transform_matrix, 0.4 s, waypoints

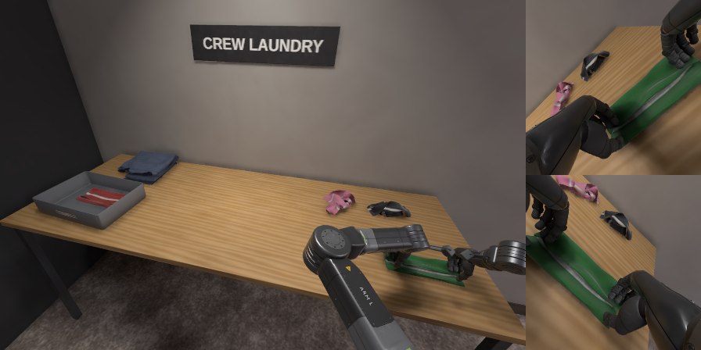R 597 -62 33, -2 0 -100, 99 14 -2, 24, tips 15 27 124, 21 66 125, 4 66 125, -13 67 121, -27 68 109. L 599 129 33, -2 0 -100, -99 13 2, 22, tips 15 -29 125, 21 -65 125, 4 -65 125, -13 -66 122, -28 -68 110. Base. Camera -111 460 733, 84 21 -50, 25 -97 2
right matrix: -0.143 0.990 -0.018 0.597 0.990 0.143 -0.001 -0.062 0.001 -0.018 -1.000 0.033; gripper: 0.024; thumb: 0.015 0.027 0.124; index: 0.021 0.066 0.125; middle: 0.004 0.066 0.125; ring: -0.013 0.067 0.121; little: -0.027 0.068 0.109
left matrix: -0.130 -0.991 -0.019 0.599 -0.991 0.130 0.001 0.129 0.002 0.019 -1.000 0.033; gripper: 0.022; thumb: 0.015 -0.029 0.125; index: 0.021 -0.065 0.125; middle: 0.004 -0.065 0.125; ring: -0.013 -0.066 0.122; little: -0.028 -0.068 0.110
base: 0.000 0.000 0.000

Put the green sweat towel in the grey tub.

right matrix: -0.143 0.984 -0.110 0.570 0.990 0.142 -0.017 -0.063 -0.001 -0.111 -0.994 0.035; gripper: 0.033; thumb: 0.015 0.023 0.124; index: 0.021 0.071 0.125; middle: 0.004 0.070 0.125; ring: -0.013 0.072 0.121; little: -0.028 0.073 0.110
left matrix: -0.131 -0.986 -0.101 0.572 -0.991 0.130 0.017 0.129 -0.004 0.103 -0.995 0.035; gripper: 0.030; thumb: 0.015 -0.024 0.125; index: 0.021 -0.069 0.125; middle: 0.004 -0.069 0.125; ring: -0.013 -0.069 0.122; little: -0.028 -0.072 0.109
